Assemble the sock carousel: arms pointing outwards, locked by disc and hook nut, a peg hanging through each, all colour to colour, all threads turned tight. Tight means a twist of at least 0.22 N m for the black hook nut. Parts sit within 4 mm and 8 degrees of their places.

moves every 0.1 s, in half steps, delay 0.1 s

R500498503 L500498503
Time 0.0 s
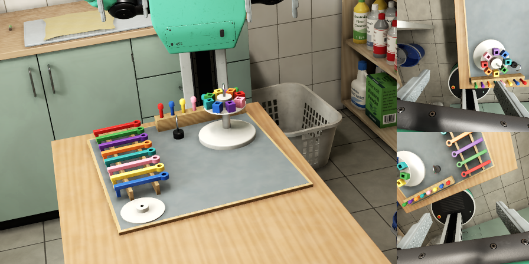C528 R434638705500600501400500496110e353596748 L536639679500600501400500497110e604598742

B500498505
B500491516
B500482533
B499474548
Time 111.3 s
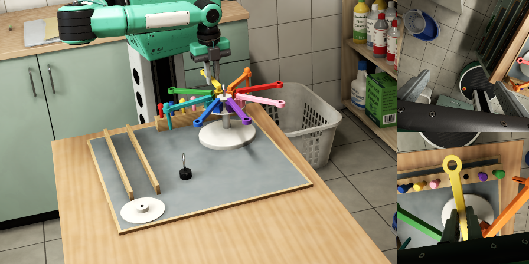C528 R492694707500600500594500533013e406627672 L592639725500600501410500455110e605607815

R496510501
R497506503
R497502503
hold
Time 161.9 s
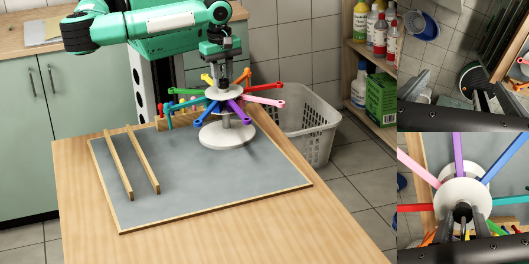C528 R499686685500600500405500468031e408634671 L592639726500600501411500455110e605607815

R500502500502612499500e501490502
R500502500500610500500
R499502498500610500500
R499502498499610498500e500488503
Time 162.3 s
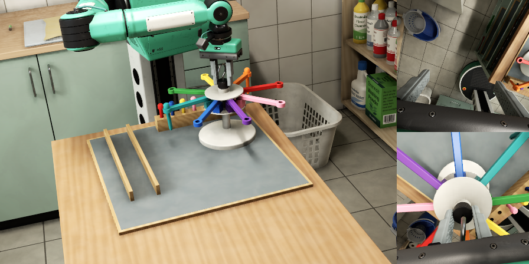C528 R499686685499600501410499544031e408631671 L592639726500600501410500455110e605607815

R499502498500610500500
R499502498500610500500
R500502500499610498500
R498502501499610498500e500484503
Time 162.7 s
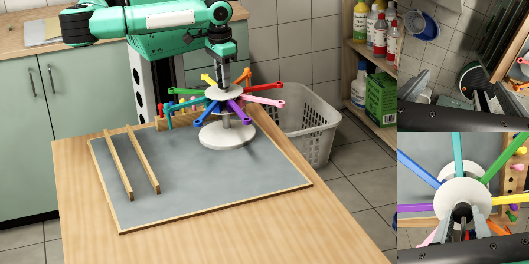C528 R499686684499600501469499595031e408629672 L592639726500600501411500455110e604607815

R498502501502610499500
R498502501500610500500
R498502501500608500500e504484505
R498502501502608499500
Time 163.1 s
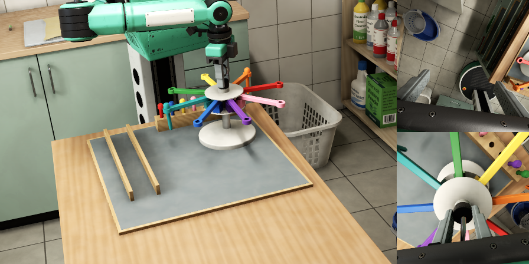C528 R499686684499600500546500589031e408625672 L592639726500600501411500455110e605607815

R498502501500608500500
R498502501500610500500
R498502501502610499500e504482505
R498502501502610499500
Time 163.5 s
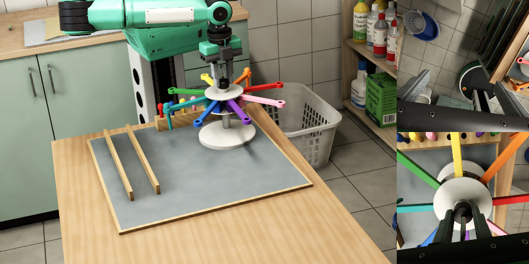C528 R499686684499600500595500531031e408622673 L592639726500600501411500455110e604607815

R500502500500610500500
R500502500500610500500
R500502500499610498500
R500502500499608498500e505476509
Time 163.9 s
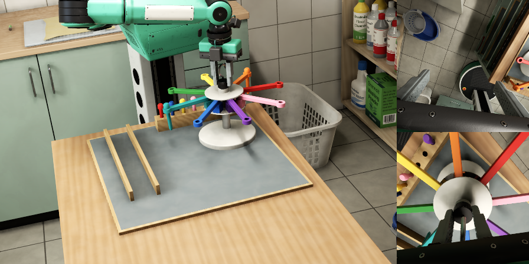C528 R499686684499600501589501454031e408617675 L591639726500600501411500455110e605607815

R500502500500602497500
R500502500499566498500
hold
hold
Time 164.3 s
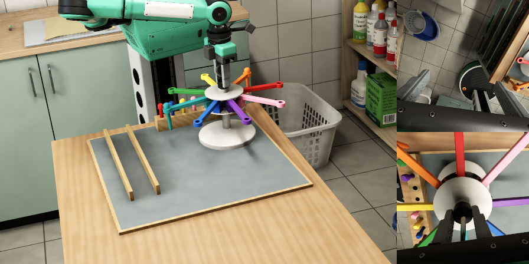C528 R499686684499600501542501409031e409613676 L592639726500600501411500455110e604607815

hold
R498498501500500500500
hold
hold
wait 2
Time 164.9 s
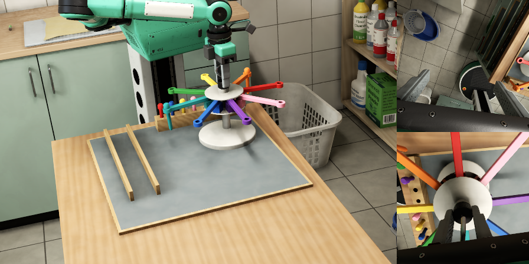C528 R499686684499600501540501408031e409613676 L592639725500600501411500455110e604607815

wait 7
R498498501500500500516
hold
hold
hold
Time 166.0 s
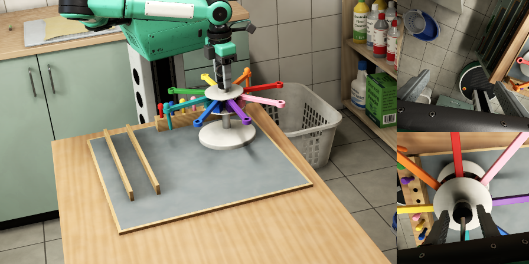C528 R499686684499600501540501408047e409613676 L592639725500600501411500455110e605607815

R496500501500496500500
R497500500499460498500
R498502501499416498500
R498500501500392500500
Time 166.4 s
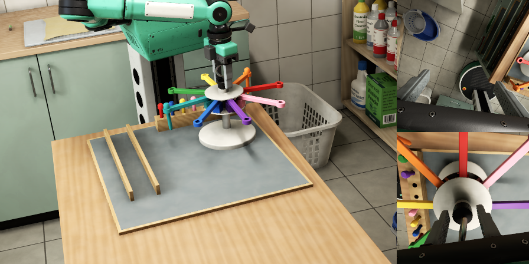C528 R499686684500600500557500418047e409613676 L592639726500600501411500455110e605607815

R497498500500388500500
R497498500500388500500
R497500503499386498500e501520494
R497498503499386498500
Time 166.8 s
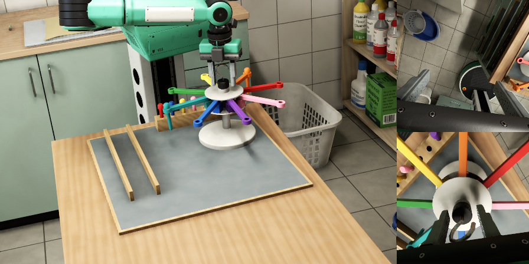C528 R500686684500600501599501486047e408619674 L592639725500600501411500455110e605607815

R497496503500388500500
R498498501498388501500
R497500500499388498500
R498498501500386500500
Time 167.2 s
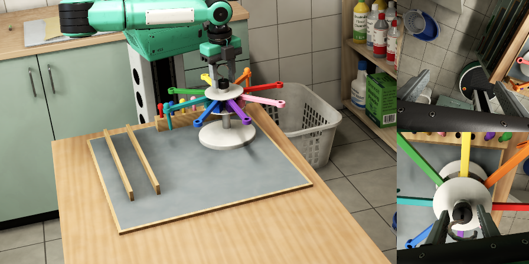C528 R500686684500600500578500563047e408623673 L592639725500600501410500455110e604607815

R496498501500386500500e502516496
R497498503500388500500
R497498503499386498500
R498498501499386498500
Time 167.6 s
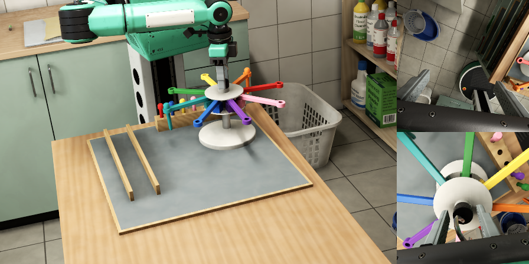C528 R500686685500600501507499600047e408627672 L592639725500600501410500455110e605607815

R497498500500392500500
R497498500500430500500
R497498500500470500500
R497498503
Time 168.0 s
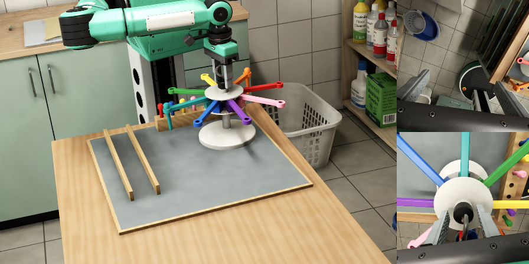C528 R500686684500600501447499585047e408630671 L592639725500600501411500455110e605607815

R497498503500500500460
R497500503500502500460
R497498500500500500460
R497498500499500498490
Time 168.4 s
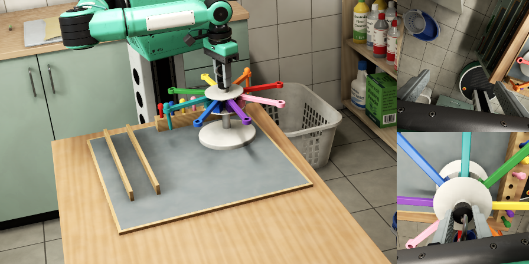C528 R500686685500600501446499584031e408630671 L592639726500600501411500455110e605607815

R497498500499506498490
R497500500500538500490e501492502
R497500500500576500500
R497500500500598500500
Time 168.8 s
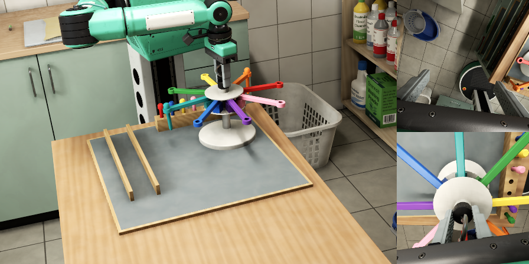C528 R500686684500600501462499593031e408630671 L592639726500600501411500455110e605607815

R497498500500602500500
R497498500500604500500e504480505
R497498500500602500500
R498498501500602500500
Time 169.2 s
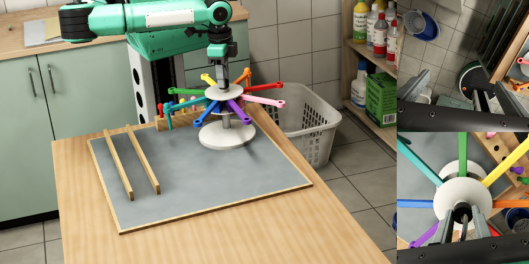C528 R499686684500600500535500594031e408626672 L592639725500600501410500455110e604607815

R498498501502604499500
R498498501502604499500
R498498501502604499500e504484505
R498498501502602499500
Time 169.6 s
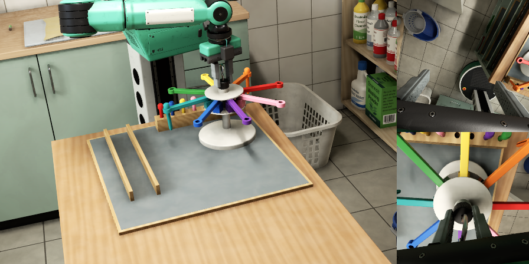C528 R499686684499600500590500544031e408623673 L592639725500600501410500455110e604607815

R498498501502602499500
R498498501502604499500
R498498501500604497500e502480506
R498498501500602497500
